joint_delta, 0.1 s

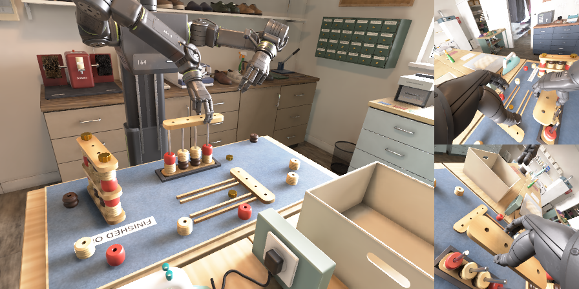R joints 112 8 -122 113 61 -66 115, 470 31 231, 0 -1 -100, 100 0 0, 44, tips 12 11 105, 20 68 105, 5 68 105, -8 35 47, -18 35 43. L joints 80 54 -71 99 104 -61 15, 529 134 342, -26 -37 -89, -82 58 0, 57, tips 12 -4 105, 20 -74 105, 5 -74 105, -8 -34 55, -18 -33 50. Torso joints 884. Base. Camera 1161 -347 526, -75 48 -45, 51 86 5

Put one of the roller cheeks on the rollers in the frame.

R501499501507500495506485t502532491i498484497m500484496r500501500l500501500 L500500500500500500500501t500500500i500500500m500500500r500499500l500500500 B500500500
